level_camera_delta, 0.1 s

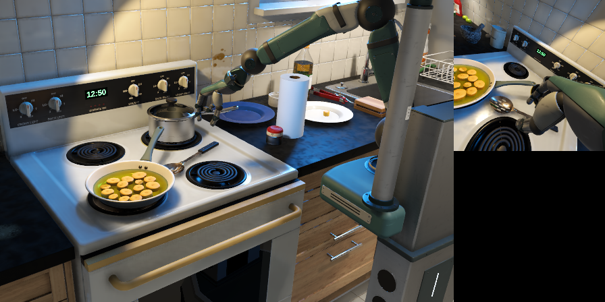R -43 538 1393, -18 96 -20, -78 -2 63, 23, tips 15 20 124, 15 74 125, 6 43 74. Base. Camera 725, 2 42 91, 100 -4 0

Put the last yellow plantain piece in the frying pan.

R540484542503506498499t500500500m500499500 B500500500
